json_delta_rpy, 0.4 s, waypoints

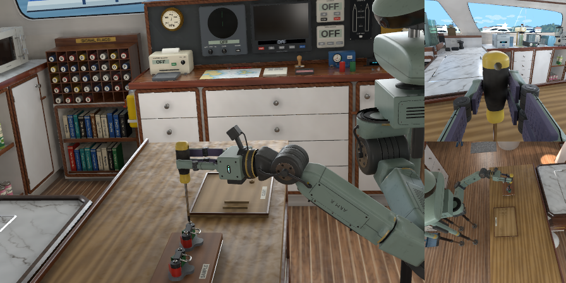R 719 194 233, 93 -38 -6, -38 -93 0, 33. Base. Camera 584 1419 685, 6 -95 -31, -100 -4 -7

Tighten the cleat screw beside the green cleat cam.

{"arm": {"position": {"x": 0.0, "y": 0.4, "z": -6.2}, "rotation": {"roll": -0.1, "pitch": 0.5, "yaw": 0.0}, "grip": 0.00}, "base": {"forward": -0.2, "left": 0.0, "turn_left": 0.0}}
